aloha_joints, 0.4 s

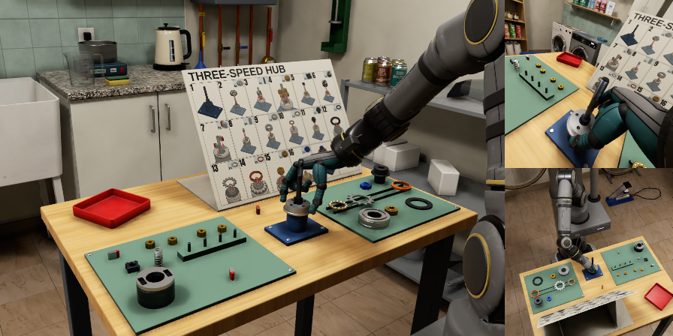R joints 39 22 13 110 55 46 -70, 485 -60 55, -9 42 -90, 98 22 1, 37, tips 13 6 104, 12 73 105, 5 37 59. Torso joints 530. Base. Camera -116 465 422, 77 -54 -36, -56 -83 3
[0.680, 0.381, 0.235, 1.916, 0.959, 0.801, -1.223, 0.46, 0.013, 0.006, 0.104, 0.012, 0.073, 0.105, 0.005, 0.037, 0.059, 0.530, 0.000, 0.000, 0.000]

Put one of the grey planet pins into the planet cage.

[0.676, 0.337, 0.224, 1.904, 0.930, 0.816, -1.182, 0.45, 0.013, 0.006, 0.104, 0.012, 0.073, 0.105, 0.005, 0.036, 0.062, 0.530, 0.000, 0.000, 0.000]
